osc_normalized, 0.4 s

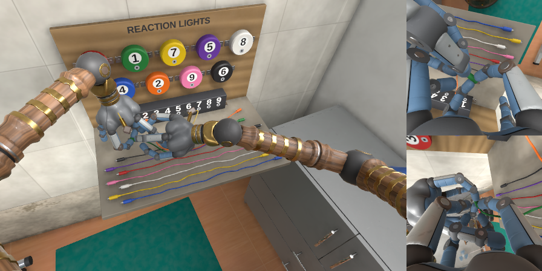R 709 171 191, 48 81 -34, -73 15 -67, 29, tips 0 -24 179, 24 0 179, 0 25 178, -25 0 179. L 733 208 161, -10 -16 -98, -84 55 -1, 7, tips 0 13 162, 116 0 178, 0 -13 162, -115 0 177. Base. Camera 169 184 821, 60 -24 -77, -33 -94 4

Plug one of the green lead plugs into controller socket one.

[0.028, 0.043, -0.097, 0.000, 0.000, 0.000, 0.73, 0.000, -0.002, 0.004, 0.003, 0.000, 0.005, 0.000, -0.001, 0.004, 0.002, 0.000, 0.004, 0.000, 0.000, 0.000, 0.000, 0.000, 0.000, 1.00, 0.000, 0.000, 0.000, 0.000, 0.000, 0.000, 0.000, 0.000, 0.000, 0.000, 0.000, 0.000, 0.000, 0.000, 0.000]
